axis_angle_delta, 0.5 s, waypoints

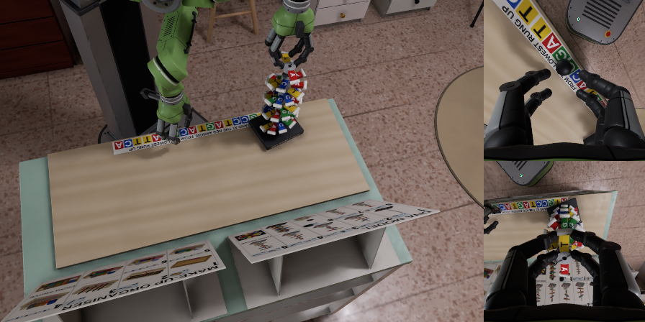R 513 96 290, 8 -6 -100, 55 83 -1, 17, tips 18 -16 146, 18 17 145, -18 17 146, -18 -18 146. L 354 -153 61, 0 0 -100, -34 94 0, 42, tips 18 29 146, 18 -29 146, -18 -29 147, -18 29 147. Base. Camera 907 -552 1063, -30 40 -87, 73 69 6

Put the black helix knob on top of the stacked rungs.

right position: 0.0 0.0 -1.3; gripper: 0.2; thumb: 0.0 0.8 -0.3; index: 0.0 -1.2 -0.5; middle: 0.0 -1.5 -0.6; ring: 0.0 1.4 -0.5
left position: 0.1 -0.1 -2.3; rotation: 1.00 0.01 0.01 0.1; gripper: 4.2; index: 0.0 0.0 0.0; middle: 0.0 0.0 0.0; ring: 0.0 0.0 0.0
base: 0.0 0.0 0.0
